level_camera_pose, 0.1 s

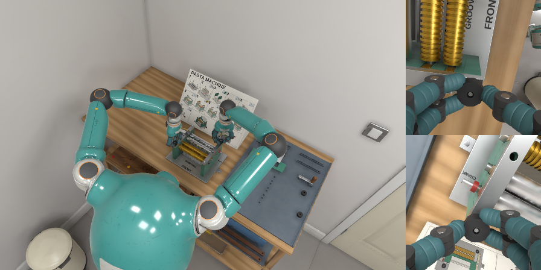R 163 1103 864, 0 100 1, -100 0 6, 13, tips 0 -15 145, 12 14 146, -12 17 147. L -70 1103 838, 0 100 1, -48 1 -88, 14, tips 0 15 144, 12 -16 146, -12 -15 146. Base. Camera 1249, 5 78 63, 100 -6 0
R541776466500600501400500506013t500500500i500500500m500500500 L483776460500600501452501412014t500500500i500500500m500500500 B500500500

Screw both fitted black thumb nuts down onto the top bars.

R540776466500600501414499551000t500524488i500482492m500478491 L482776459500600500417500445000t500478488i500519492m500519492
